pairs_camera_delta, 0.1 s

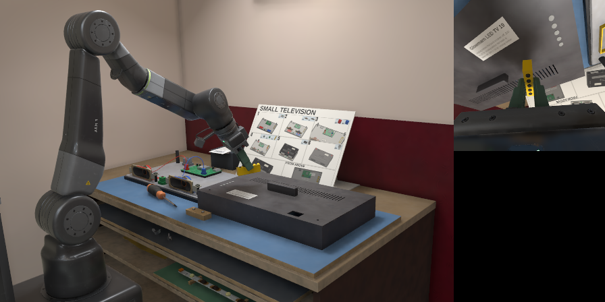R 62 42 1309, 48 79 37, -33 -23 92, 13. Base. Camera 482, -4 -97 -23

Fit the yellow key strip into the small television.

position x=-20 y=-5 z=+63 rotation rx=-0.6 ry=-9.2 rz=-1.9 grip=-13 | base forward=+0 left=+0 turn_left=+0.0
